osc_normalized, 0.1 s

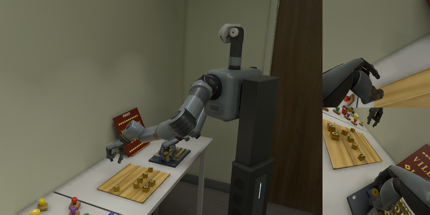R 363 161 842, 2 1 -100, 59 80 2, 28, tips 17 25 123, 26 69 125, 6 69 124, -13 40 67. L 366 531 934, 3 1 -100, -79 -61 -3, 16, tips 16 -24 123, 25 -68 125, 6 -44 75, -13 -40 66. Base. Camera -854 1256 1613, 73 -62 -27, -64 -77 2

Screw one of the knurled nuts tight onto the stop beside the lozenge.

[-0.002, 0.000, 0.000, 0.004, 0.000, 0.331, 0.44, 0.004, 0.007, 0.000, 0.001, -0.009, 0.000, 0.000, -0.006, 0.000, 0.000, 0.000, 0.000, 0.000, 0.000, 0.000, 0.000, 0.000, 0.000, 0.67, 0.000, 0.000, 0.000, 0.000, 0.000, 0.000, 0.000, 0.000, 0.000, 0.000, 0.000, 0.000, 0.000, 0.000, 0.000]
